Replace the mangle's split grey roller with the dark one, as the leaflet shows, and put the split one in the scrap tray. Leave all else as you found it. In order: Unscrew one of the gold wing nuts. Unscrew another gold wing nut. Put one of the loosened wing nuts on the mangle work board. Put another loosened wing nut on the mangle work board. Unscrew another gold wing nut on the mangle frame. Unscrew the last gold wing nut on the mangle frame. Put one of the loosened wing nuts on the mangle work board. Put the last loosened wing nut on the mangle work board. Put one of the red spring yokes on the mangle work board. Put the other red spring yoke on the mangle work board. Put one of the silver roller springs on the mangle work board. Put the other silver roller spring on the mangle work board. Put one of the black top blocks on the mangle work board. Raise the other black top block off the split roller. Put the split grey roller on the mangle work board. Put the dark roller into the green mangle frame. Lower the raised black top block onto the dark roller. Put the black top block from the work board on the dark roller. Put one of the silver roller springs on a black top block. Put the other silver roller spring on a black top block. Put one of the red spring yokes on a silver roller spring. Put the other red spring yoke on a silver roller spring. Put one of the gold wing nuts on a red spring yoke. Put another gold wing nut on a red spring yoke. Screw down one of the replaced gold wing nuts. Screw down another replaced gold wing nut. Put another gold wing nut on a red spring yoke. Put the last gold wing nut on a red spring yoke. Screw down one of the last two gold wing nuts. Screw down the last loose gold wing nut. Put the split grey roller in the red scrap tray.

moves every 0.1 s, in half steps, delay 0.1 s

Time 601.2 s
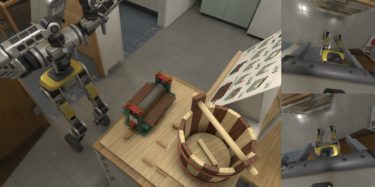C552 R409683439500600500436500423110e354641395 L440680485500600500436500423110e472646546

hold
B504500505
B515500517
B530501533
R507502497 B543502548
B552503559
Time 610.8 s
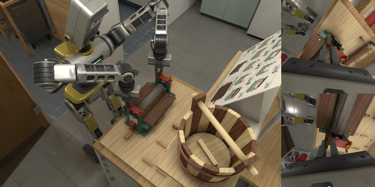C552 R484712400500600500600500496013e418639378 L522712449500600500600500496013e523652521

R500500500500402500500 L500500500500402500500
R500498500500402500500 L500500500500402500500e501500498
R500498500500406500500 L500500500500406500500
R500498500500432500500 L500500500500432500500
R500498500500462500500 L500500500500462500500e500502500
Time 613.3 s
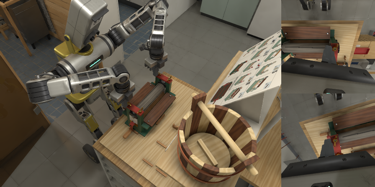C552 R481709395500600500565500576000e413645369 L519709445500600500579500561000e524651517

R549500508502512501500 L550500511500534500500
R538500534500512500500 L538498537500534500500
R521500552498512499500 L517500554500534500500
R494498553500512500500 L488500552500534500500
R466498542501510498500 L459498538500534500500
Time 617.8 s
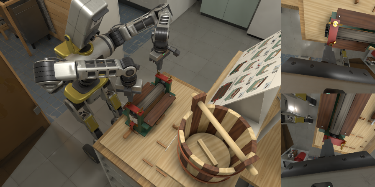C552 R485705400500600500599500484009e417636381 L522704450500600500430500428015e531665520

R496498500
L501500503500500500500
L500500500
hold
hold
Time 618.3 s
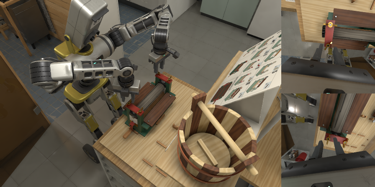C552 R484704400500600500599500483034e416636380 L522704449500600500429500429034e531665519

hold
R502512501500510500500 L500514500500504500500
R503524499500518500500 L499528502500510500500
R500530500500514500500 L501530503500508500500
R500530500 L502526501
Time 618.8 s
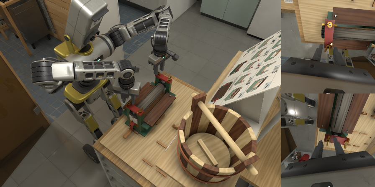C552 R485708400500600500597500475034e417636381 L522708449500600500426500432034e532667519

R500518500 L500516500
R500506500
hold
R500500500500500500466 L500500500500500500466
hold
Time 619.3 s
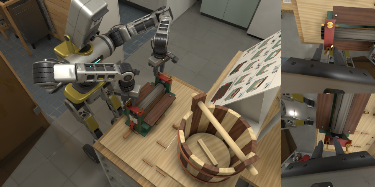C552 R485711400500600500597500474032e418636380 L523711449500600500426500433034e532668520

hold
hold
R501500498500492500500 L500500500500492500500
R501500498500454500500 L502500501500454500500e494488501
R501500498500414500500e502520478 L502500501500414500500
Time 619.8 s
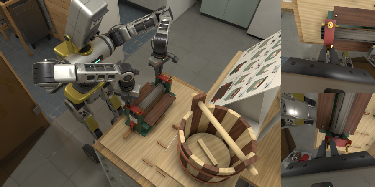C552 R484711400500600500598500481013e418637380 L522711449500600500431500428013e532668520

R501500498500394500500 L502500501501396498500
R503500499500390500500 L502500501501392498500
R503500499500392500500 L502500501500392500500e492482502
R503498499500392500500 L502500501500392500500
R503498499501390498500 L502500501500392500500
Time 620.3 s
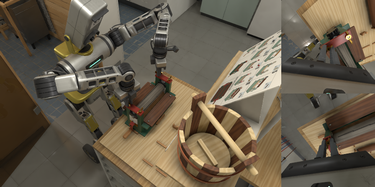C552 R484711400499600500562500579013e420646371 L522711449500600500532500405013e530663521

R503498499501390498500e504526479 L502500501500390500500e491482503
R503498499501390498500 L501500503500390500500
R504498500501390498500 L501500503500392500500
R504498500501392498500 L501500503502392501500e490480501
R503498502501392498500 L501500503502392501500
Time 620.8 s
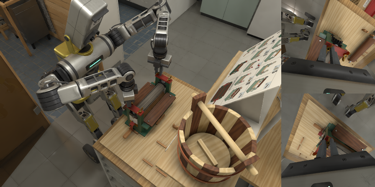C552 R484711399499600500463500593013e421653365 L522711449500600500598500479013e528659521

R503498502501390498500e506522487 L501500503502392501500
R503498502501390498500 L501500503500392500500
R503498502501390498500 L501500503501394498500e486476500
R503498502500390500500 L501500503503394499500
R503498502501390498500 L499500502500392500500
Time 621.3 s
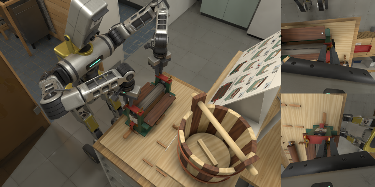C552 R484711399500600499401500515013e423660362 L523711449500600500569500573013e524653521

R502498504501396498500e504520493 L499500502500398500500
R501500503500426500500 L499500502500426500500e497498501
R501498503500458500500 L499500502500458500500
R502496501500482500500 L499496502
R501492503 L499494502502496501500
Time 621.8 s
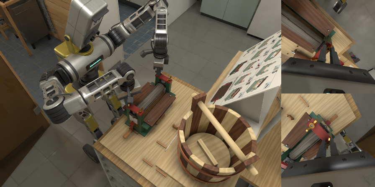C552 R485711399500600500410500457013e424663361 L523711449500600500517500599013e523652521

R501494503 L499494502
hold
hold
hold
hold
hold
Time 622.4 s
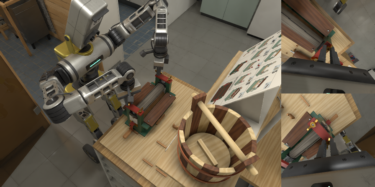C552 R485710400500600500410500457013e424663361 L522710449500600500517500599013e523651521

R498500499
hold
hold
hold
R500486500 L502488501
R495478497500504500500 L503478507500502500500
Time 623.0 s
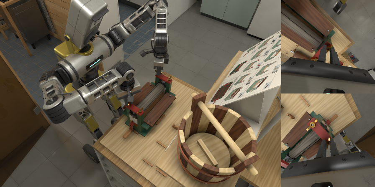C552 R484709399500600500410500457013e424663361 L523709449500600500517500599013e523651521

R473496480500520500500 L513496532500508500500
R451524461500540500500 L525524557500518500500
R442552453500566500500 L529550569500530500500
R441570452500588500500e428520468 L528568571500538500500e515580569
R444578454500600500500e429522473 L528578568500542500500
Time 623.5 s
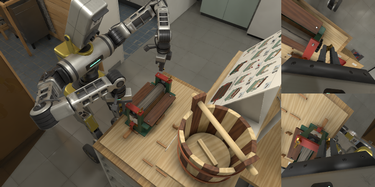C552 R474715391500600500400500496013e414665356 L528715462500600500534500594013e524659532

R446580458502602501500e436528478 L528584563500544500500
R450584460502604501500e442534479 L526586560501546498500e493578555
R453588462500604500500e449534484 L524588556501546498500e487578549
R458592466500602500500 L522592550500544500500e484566540
R465592470500596500500 L518594542500540500500e483552534
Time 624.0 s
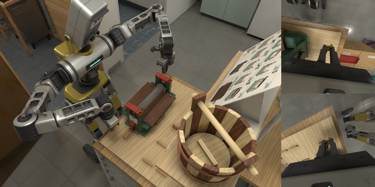C552 R459742379500600500449500586013e394675349 L536742480500600500573500569013e523685551

R474590478500576500500 L512590529500532500500e489536521
R484580487500554500500 L509580520500524500500
R492558495500528500500 L505558510
R498536499498510499500 L501534503
R500516500 L501514498
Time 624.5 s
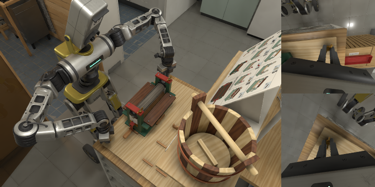C552 R454761376500600500490500600013e392683347 L538760485500600500584500554013e521691553

L501504498500500500500
hold
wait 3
R503500499
hold
hold
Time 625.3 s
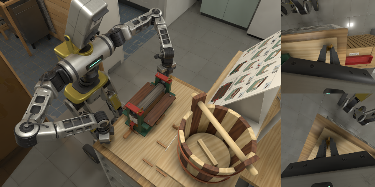C552 R455761376500600500490500600013e392683347 L538761485500600500584500554013e521690553

hold
R501500498500500500521 L500500500500500500521
hold
hold
hold
R500492500 L500492500
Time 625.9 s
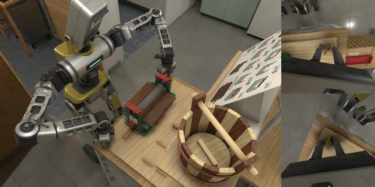C552 R455761376500600500490500600034e392683347 L538761485500600500584500554034e521690553

R500478500 L500480500
R500456500500502500500 L499458497500502500500
R502432501500506500500 L499434494500504500500
R509416504500522500500 L498418484500508500500
R521410509501542503500e513456509 L500414471500518500500
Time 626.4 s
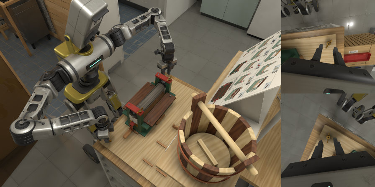C552 R456746376501600500499500600034e390678348 L538747483500600500586500551034e521689553

R536410511501560503500e532446513 L501414458500526500500
R546414513500576500500e541446517 L499416450500532500500
R553420518500584500500e551450521 L498420444500536500500
R559426519500586500500e555450526 L497424438500538500500
R565428521500586500500e559450531 L497428434500538500500
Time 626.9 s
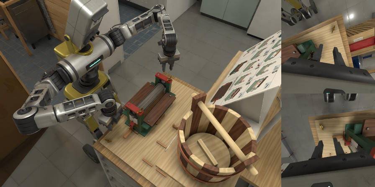C552 R467725379500600500558500582034e399666352 L537726471500600500596500526034e527679544

R570432521500586500500e560452536 L498432430500536500500
R571436522500586500500e563454543 L499436428500536500500
R576442523500586500500e564458548 L498438425500536500500
R577450524501582498500 L498448422500534500500
R576462523498574499500 L498460422500532500500
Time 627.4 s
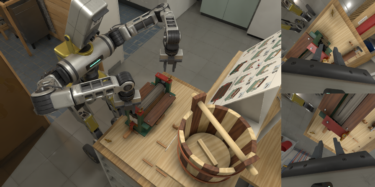C552 R487707386499600500599501513034e416653363 L537707451500600500600500491034e531666523

R562482519498556499500 L497480438500524500500
R537508512501534498500 L498506463498514499500
R516516505501518498500 L499516483498508499500
R504510500
hold
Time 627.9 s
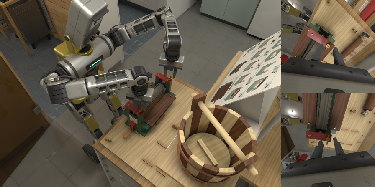C552 R498705389500600500597500475034e428651372 L536706439500600500597500474034e531663510

hold
hold
hold
R498512499 L500514500
R496524500 L500526500
R498530499 L502530501
